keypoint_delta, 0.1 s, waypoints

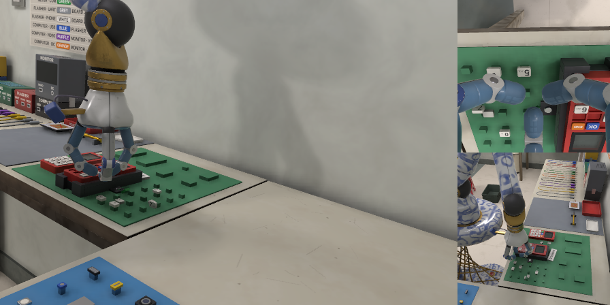R -187 224 611, 0 100 0, -42 0 91, 18, tips 0 -17 133, 15 8 132, -14 8 133. Base. Camera 1122, 3 24 97, 99 -13 0

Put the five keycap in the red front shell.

R502504487503500495499501503t500500500i500500500m500501500 B500500500
